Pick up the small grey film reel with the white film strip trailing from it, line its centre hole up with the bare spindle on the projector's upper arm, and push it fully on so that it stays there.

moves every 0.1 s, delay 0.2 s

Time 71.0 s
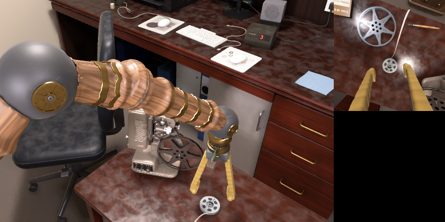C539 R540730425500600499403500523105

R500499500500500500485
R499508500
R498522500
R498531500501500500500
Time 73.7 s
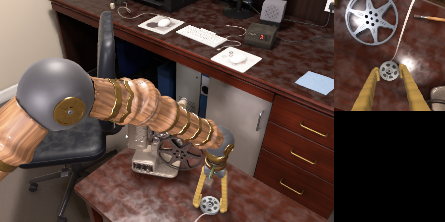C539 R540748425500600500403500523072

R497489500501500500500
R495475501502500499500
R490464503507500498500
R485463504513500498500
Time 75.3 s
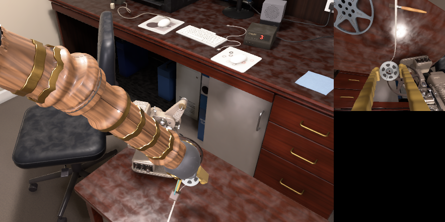C539 R519711432514580558403500524071

R485477508517500497500
R485476509518500496500
R487474510518499496500
R489473510518499496500
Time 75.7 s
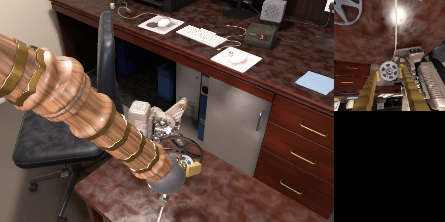C539 R512702435518565574403500524071

R492471511515500497500
R494473512511500498500
R497483508506499499500
hold
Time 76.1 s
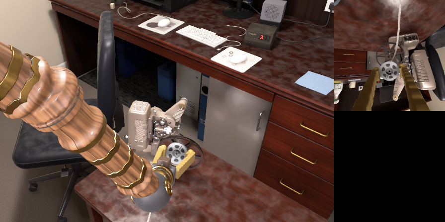C539 R508692439521547586403500524071

hold
R500500500501500500500
hold
R499500500
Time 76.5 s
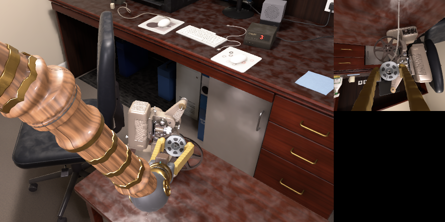C539 R507687441521542588403500523072

hold
hold
hold
hold
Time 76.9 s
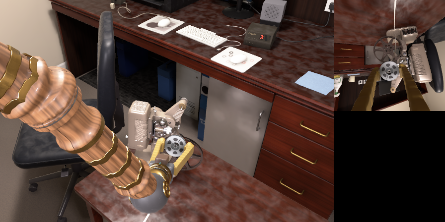C539 R507687441521542588403499523072

hold
hold
R501487502502500499500
R502475504505500498500
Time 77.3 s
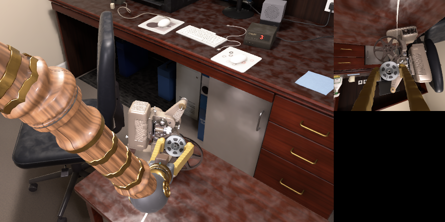C539 R507687441521542588403499523072

R502470507510500498500
R502471510515499497500
R503474513518499496500
R504477515519499496500
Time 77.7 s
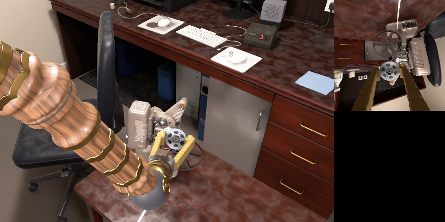C539 R508677444522532592403500523071

R504482517519499496500
R504486519517499496500
R505491520512500497500
R505495520506500499500
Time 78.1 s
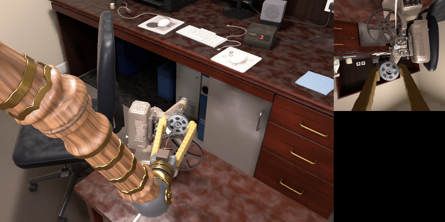C539 R509669449522511597402499522072

R504498518
R503499515
R503500513
R503500512
